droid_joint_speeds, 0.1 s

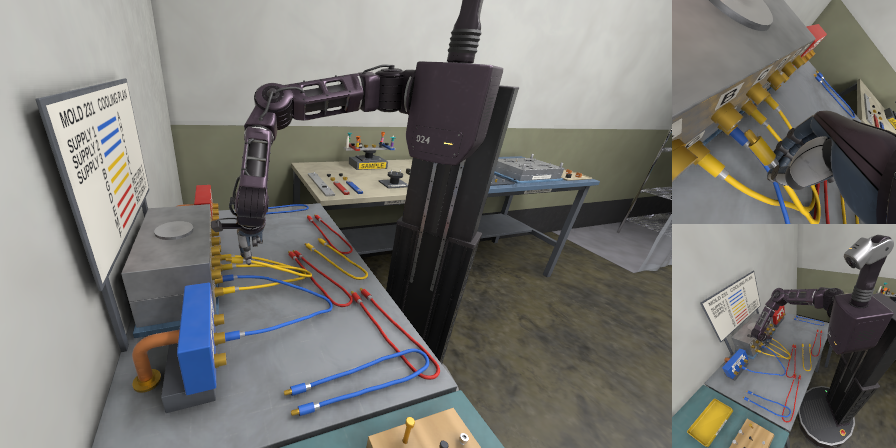R joints 82 42 -126 79 83 -78 165, 447 -327 117, 4 10 -99, -55 -83 -11, 5, tips 12 26 106, 19 45 105, 6 43 107, -9 36 47, -18 35 43. Torso joints 840. Base. Camera 909 234 572, -76 -49 -44, -57 82 7

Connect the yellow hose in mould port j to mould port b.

[-0.01, -0.02, 0.01, -0.05, 0.01, -0.02, 0.01, 1.00, -0.003, -0.039, 0.021, 0.004, 0.016, 0.010, 0.000, 0.015, 0.011, 0.000, 0.000, 0.000, 0.000, 0.000, 0.000, 0.000, 0.000, 0.000, 0.00]
